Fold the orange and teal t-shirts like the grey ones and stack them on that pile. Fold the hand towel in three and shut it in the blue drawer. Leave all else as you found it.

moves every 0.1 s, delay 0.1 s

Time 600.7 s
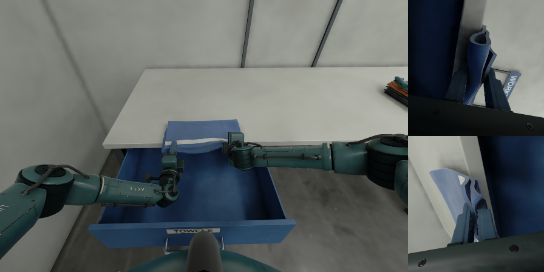C542 R525624379498555583501583445007e585561300 L465628376498500600500400500023e418577296 E500542

L500498501
L500498501500500500496
L500498501
L500498501500500500493
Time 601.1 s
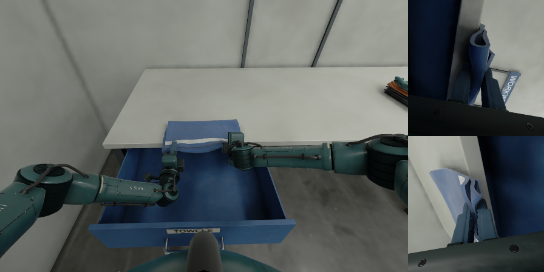C542 R525624379498555583501583445007e585561300 L465627376498500600500400500015e417577296 E500542

L500498501499500500500
L500499501498500500495
L500500501498500500495
L500500500498500500500
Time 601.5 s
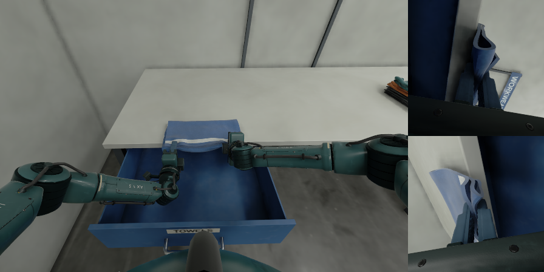C542 R525624379498555583501583445007e585561300 L465626377498502600500400502008e417576296 E500542

hold
hold
hold
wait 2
R500499499498500500500 L499498500493499500500
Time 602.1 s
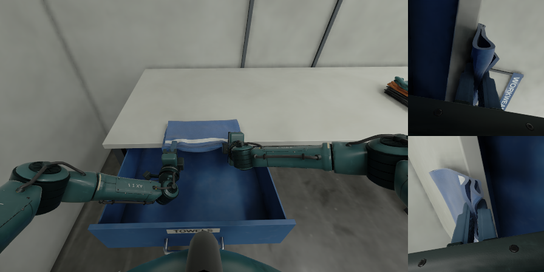C542 R525624379498555583501583445007e585561300 L465626377498503600500400503008e416576296 E500542

R500497498497499500500 L499496500487499500500
R500496498497499500500 L499494500485500500500e487480505
R500497499497500499500 L499495499484500501500
R500497498 L499495499484500501500
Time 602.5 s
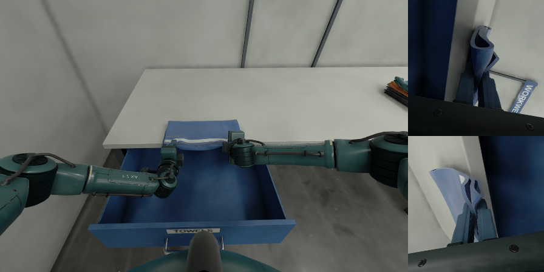C542 R524623378497558581502581442007e586560301 L465624377497521598499402521008e412571297 E500542

R500497498497500500500 L499495498485500500500
R501496498 L499495498485500500500
R500495498497500500500 L499494498484500500500
R500491496494500500500 L499490497484499500500
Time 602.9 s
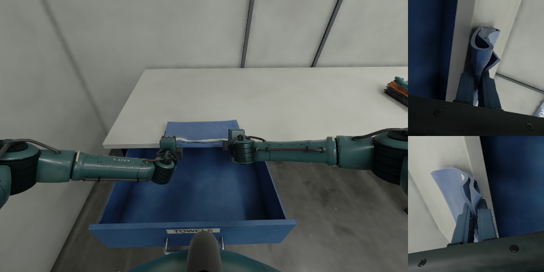C542 R525622377497561580502580439007e586558301 L465622375498542591499409542007e408563299 E500542

R499486495491500500500 L498486496484499500500e495473505
R499484495491500499500 L498485495484500500500e494471504
R499484494490500499500 L498485495484500500500
R499483494490500500500 L498485494484499500500
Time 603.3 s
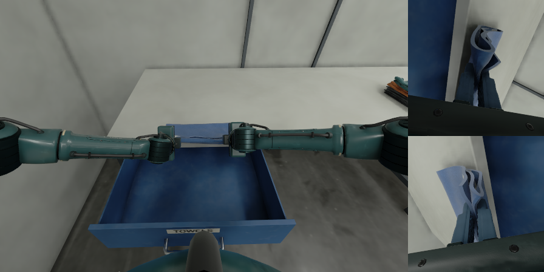C542 R524616375498569572502572431007e587552302 L465616374498562579498421562007e405552300 E500542

R499482494490500500500 L497484494484499500500
R499484494490500499500 L498484494484500500500
R499483494490500499500 L497483494484500500500
R499477493487500500500 L497478492484499501500
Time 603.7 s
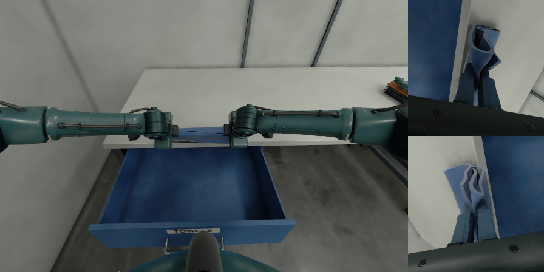C542 R524608373498579561502561421007e587546303 L464609371499578563498437578007e404543301 E500542

R498471492485500500500 L496472491483499501500
R497469491484500499500 L496469490483499500500
R497470490483500499500 L495469490483499500500
R496473491484500499500e488482504 L494474490484499500500
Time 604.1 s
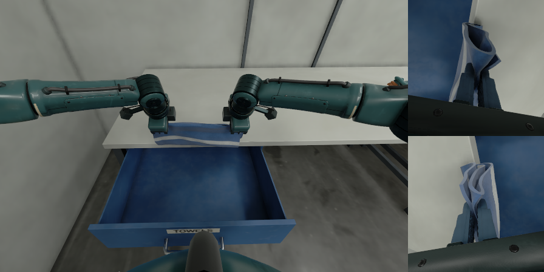C542 R523596369499590543503543410007e586538304 L463596367499590543497457590007e404535301 E500542

R495481491486500499500e486486505 L494482491485500500500e502487499
R495499494490500499500 L494500494490500500500
R496515497494500500500 L495515497495500500500
R497525498 L496525498497500500500
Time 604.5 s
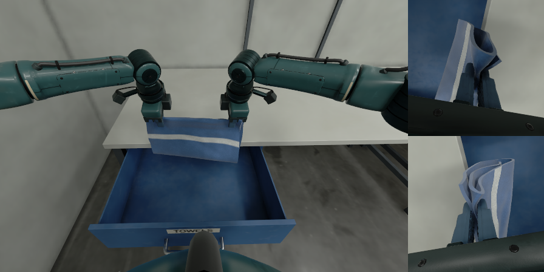C542 R520592366499596527503527404007e581533306 L461592364500596527498473596007e405530301 E500542

R498526499498500500500 L496526499497499500500
R498529500 L497530500
R500534501 L499534502
R501537502 L500536502
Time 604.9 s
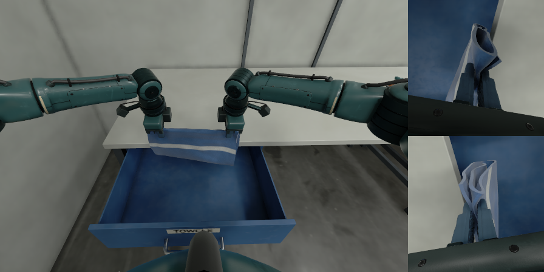C542 R519604366499597525503525403007e579539306 L460604364500597524497476597007e406536302 E500542

R500537502e493515501 L500536502500501500500e505515503
R500536502 L500536501e506514502
R500536501 L500535501
R500536501499501500500 L500536502
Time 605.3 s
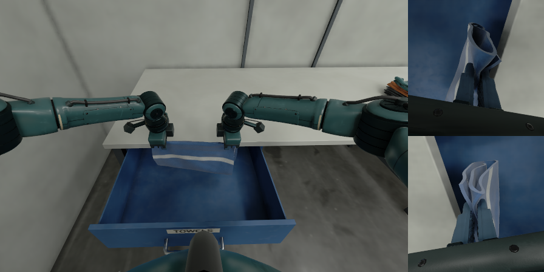C542 R519619367499597525503525403007e576546307 L460620365500597524498476597007e408543303 E500542

R500534501 L500534502
R501521501500500500500 L500521501
hold
hold
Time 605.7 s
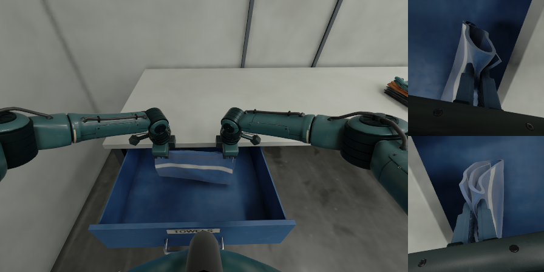C542 R519631367499597524503524403007e573554306 L460631365499597524497476597007e411550303 E500542

hold
L500500500
R500500500
hold
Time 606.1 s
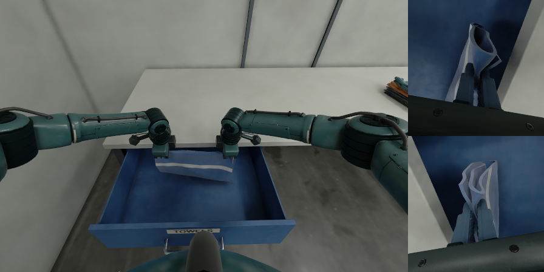C542 R519631367499597524503524403007e573554306 L460631365499597524497476597007e411550303 E500542

hold
hold
hold
hold
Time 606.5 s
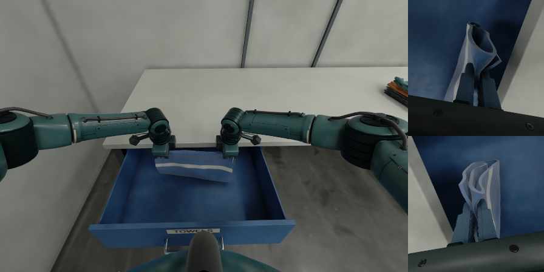C542 R519631367499597525503525403007e573554306 L460631365499597524497476597007e411550303 E500542

hold
hold
hold
hold
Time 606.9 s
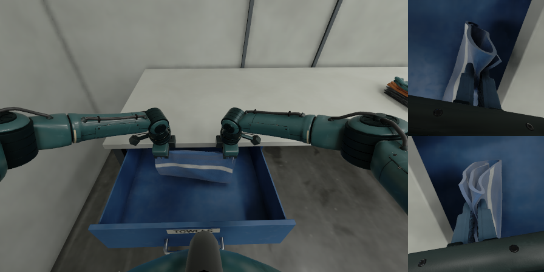C542 R519631367499597524503524403007e573554306 L460631365499597524497476597007e411550303 E500542

hold
hold
hold
hold
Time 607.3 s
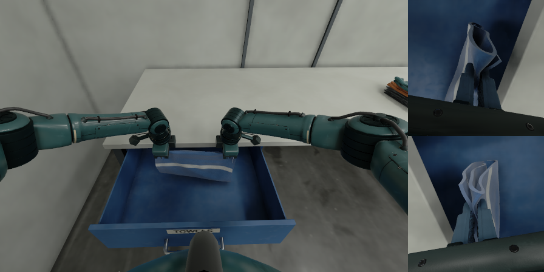C542 R519631367499597524503525403007e573554306 L460631365499597524497476597007e411550303 E500542

hold
hold
hold
hold
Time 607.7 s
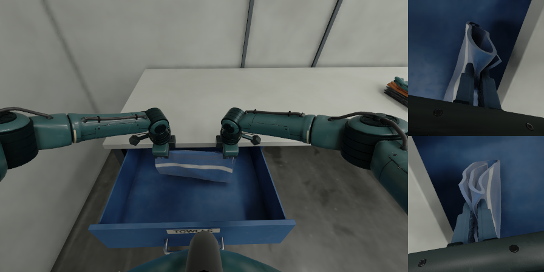C542 R519631367499597524503525403007e573554306 L460631365499597524497476597007e411550303 E500542

hold
hold
hold
hold
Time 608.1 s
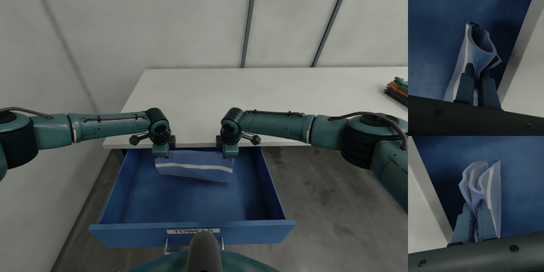C542 R519631367499597524503525403007e573554306 L460631365499597524497476597007e411550303 E500542

hold
hold
hold
hold
R500501504507500500500 L500502501504500500500
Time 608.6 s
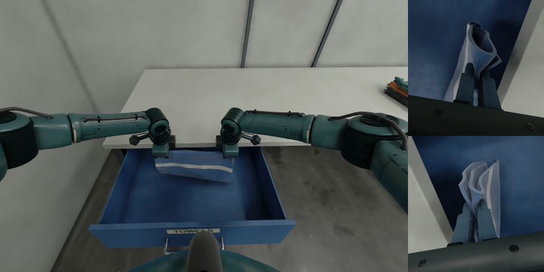C542 R519631367499597524503525403007e573554306 L460631365499597524497476597007e411550303 E500542

R500502509515500500500 L500505503509500500500
R500503510518501500500 L500506504510500500500
R500502510519501501500 L500506504511500500500
R500502510519500501500 L500505504511500500500
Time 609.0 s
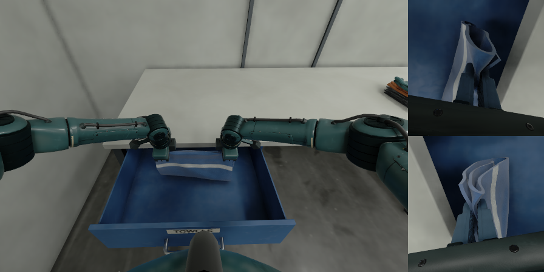C542 R519632370499591541503541409007e576554306 L460633366499594534497466594007e409551302 E500542

R500501509518500501500 L500505503510500500500e496501498
R500504503511500500500e501505499 L500508501507500500500
R500508496503500500500 L500510499
R500509494 L500512498
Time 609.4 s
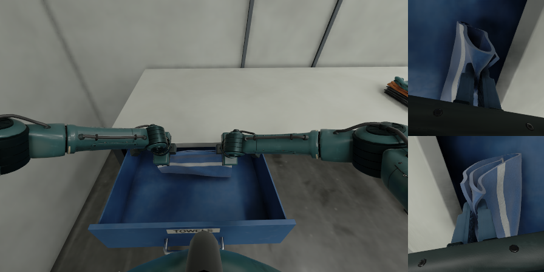C542 R519633373498580561502561421007e578557304 L460635367499589546497454589007e408552302 E500542

R501510492499500500500 L500512497
R501510487497500500500 L501512492499501500500
R500511482495500500500 L501512486498500500500
R500512480495500500500 L500512483498500500500
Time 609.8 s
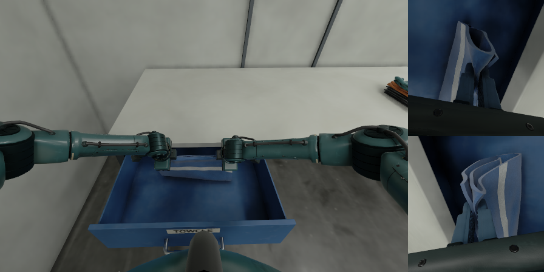C542 R519637369498581559502559419007e579559304 L460641365499589546498454589007e409555301 E500542

R501513479495500500500 L500512482498500500500
R501515477494500499500 L500514481497500500500
R501518476493500499500 L500517479496500500500
R501520476493500500500 L500517478496500500500
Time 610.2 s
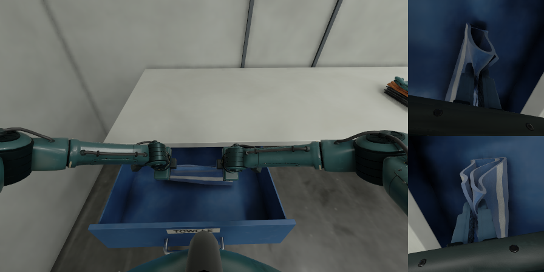C542 R520643360499585552502552415007e580561302 L460646358499591542497458591007e407558300 E500542

R501518477493500500500 L500516480496500500500
R500511485e499501500 L500510487
R500504495498500500500
hold
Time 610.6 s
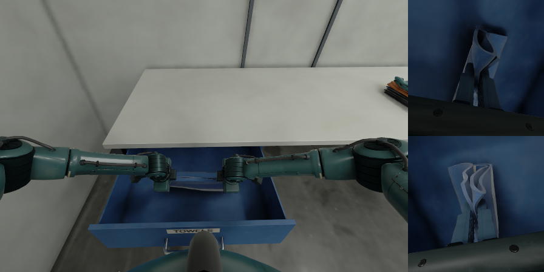C542 R520650351499590544503544410007e580563302 L460652350499593538497462593007e406561298 E500542

hold
hold
hold
R500509490497500500500 L501508491498500500500
R501518480494500500500 L501517481496500500500
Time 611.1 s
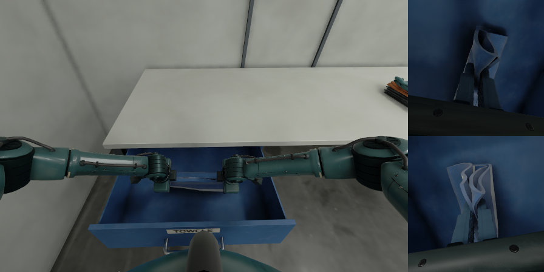C542 R520650351499590544502544410007e580563302 L460652350499593538497462593007e406561298 E500542

R501522475492500500500 L501521476496500500500e500508497
R501522475493500499500 L500519478497500500500e500507497
R500520479494500499500 L500518480496500500500
R500518483494500500500 L500516483496500500500
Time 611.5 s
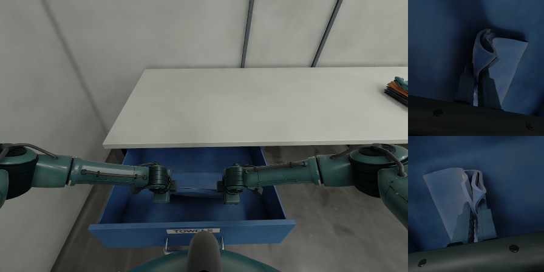C542 R520658342499593536503536407007e580567300 L460660341499594533497467594007e406565297 E500542

R501517485494500500500 L501515484496500500500
R501516485495500500500 L501514486496500500500
R500510491 L500509491
hold
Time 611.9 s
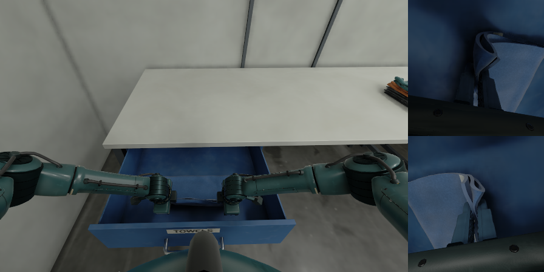C542 R520666335499596529503529404007e579571299 L461667334499596528497472596007e407568296 E500542

hold
hold
R500504497497500500500 L500503496497500500500
R500507494495500500505 L500505493496500499505
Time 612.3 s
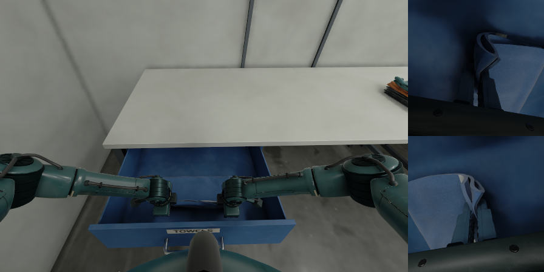C542 R520667334499596528503528404007e579572298 L461668333499596527497473596007e407569296 E500542

R500505493494500500500 L500504492495500500500
R500501495495500500511 L500501494494500500513
R500499496495500500500 L500499495494500500500
R500499496494500500515 L500499495495500500514
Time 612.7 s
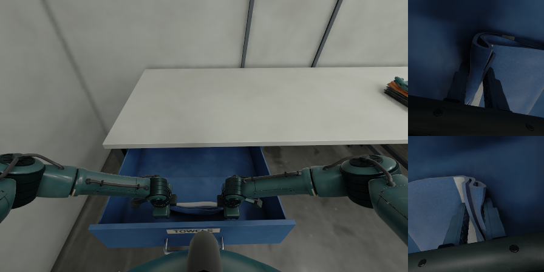C542 R520669331499598520503520402023e578572298 L461669330500598520497480598024e407569296 E500542

R500499496494500500500 L500499495495500500500
R500499496495500500512 L500499495494500500511
R500499496495500500500 L500499496494500500500
R500499496494500500509 L500500496494500500510
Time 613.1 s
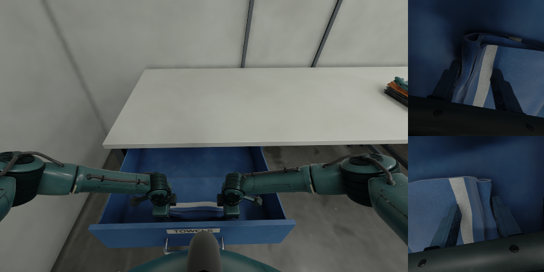C542 R520668329499599512503512401044e578572299 L461668328500599512497488599044e408568296 E500542

R500499497494500499500 L500500496495500500500
R500499497495500499509 L500499496495500500509
R500499497495500500500 L500499497494500500500
R500499497495500500500 L500499497495500500500
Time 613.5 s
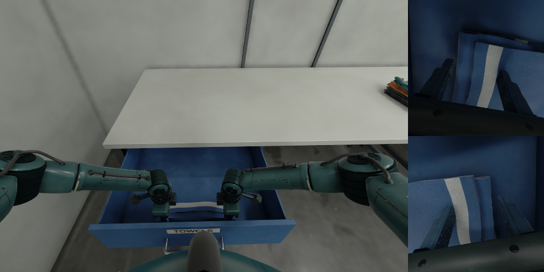C542 R520668328500600504503504400062e577572299 L461668326500600504497496600062e408568297 E500542

R500500498 L500500498497500500500
R500500499499500500500
hold
hold
R501485502e504488504 L500485501e496488504
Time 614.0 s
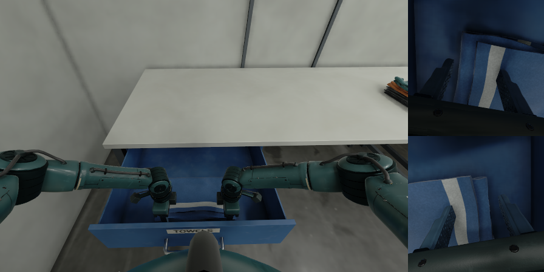C542 R520668327500600500503500400062e576572299 L461668326500600500497500600062e409568297 E500542

R501469503 L499469502
R500462504 L499462504
R501463503500500500503 L499463503
R506463502 L497463502501500500500
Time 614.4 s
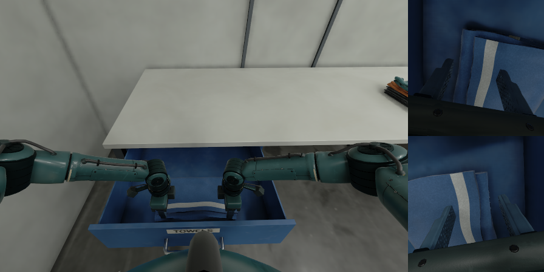C542 R520657328500600500502500400062e580565301 L461658327500600500497500600062e406561298 E500542

R512463501500499500504 L494463500502500501497
R515463500501500500500e520476498 L493463499
R515463500 L493463499502500500497e486477496
R514463500501500499500 L493463499502500500500
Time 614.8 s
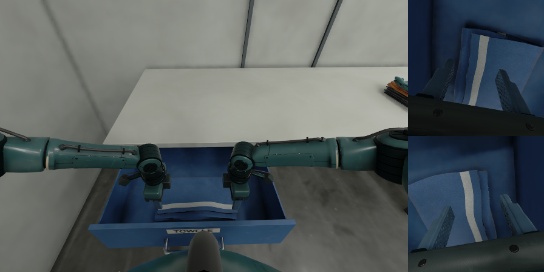C542 R524641329499600501503502400066e588556301 L459641327500600502497498600059e399553297 E500542

R514463500501500499504 L493463498502500500500
R514463500501500500500 L493463498502499500500
R516464498500500500503 L493465497502499500500
R523467492 L494476489504500500500
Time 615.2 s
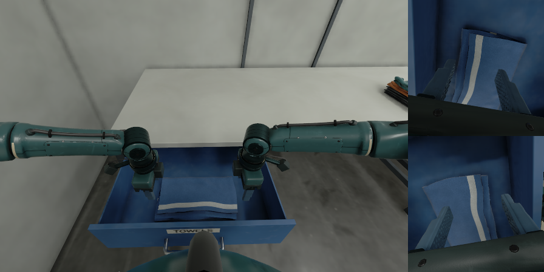C542 R531625329500600503503503400070e596547298 L456625326500600506497494600057e393544294 E500542

R530471486499500500503 L495487481505500500496
R533473482498500500500 L495493476506500500500e488494489
R533474482498499500504e528484473 L495493476506500500495e493494494
R533474482 L495493476506500500500e488497488
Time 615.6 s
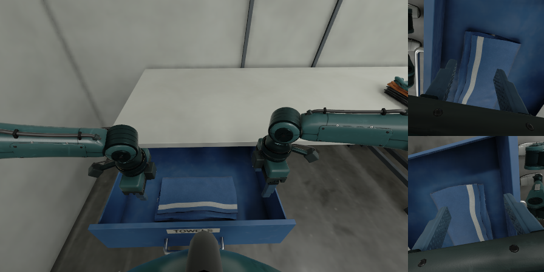C542 R542611324499600502502502400076e608540289 L454617319500599513497487599053e387540289 E500542

R531475483498500499500 L495494478506500500500
R519484489 L497497485
L499499495
R501501500
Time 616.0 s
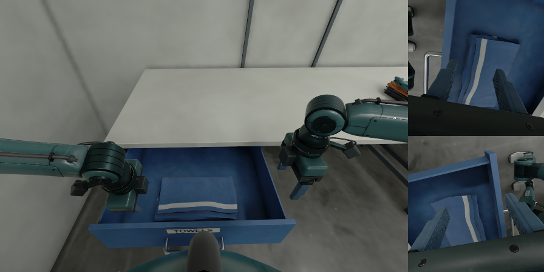C542 R554602317500600501503501400080e617535279 L452615310500598521497479598052e382539285 E500542

R500501500
L502501497500500500497
L510504483502500500500
L519508468504500500494
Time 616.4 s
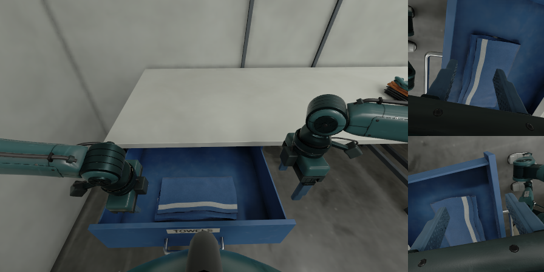C542 R554602317500600500503500400080e617535278 L452615310499598521497479598052e383539285 E500542

L524509461505500499500
L525510462505500499500
L526518470506500500500
L527526479507500500500
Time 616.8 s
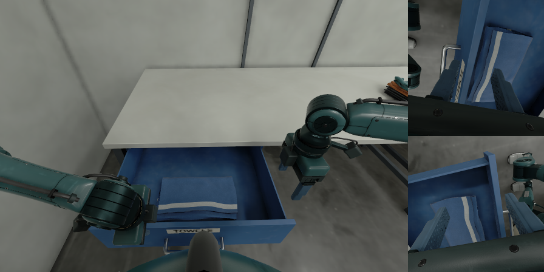C542 R554602317500600500503500400080e617535278 L461618295499596527497473596046e390546291 E500542

L527529484507500499500e542535517
L527530485507500499497
L528534488508501500500
L528538492509501500500
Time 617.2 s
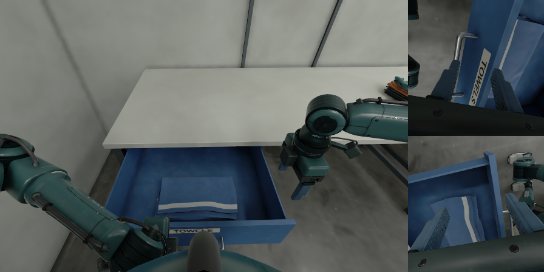C542 R554602317500600500503500400080e617535278 L473631287499593537497463593043e408562299 E500542

L527539494510500499500
L525536494510500499500e537533492
L515522496506500500500
L505508499502500500500
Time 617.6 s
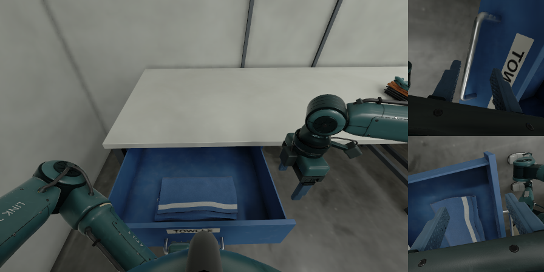C542 R554602317500600500503500400080e617535278 L484647284499587550497450587043e426578297 E500542

hold
hold
L502511507502500500500
L504522514505500500500
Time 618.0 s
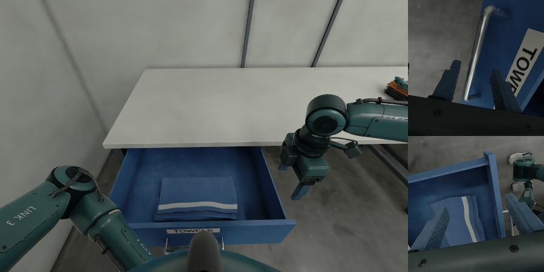C542 R554602317500600500503500400080e617535278 L485649284499586551497449586043e428580297 E500542

L505527516506501500500
L506525516506501500500e504512492
L504520513504500500500e498514489
L501514510502500500500
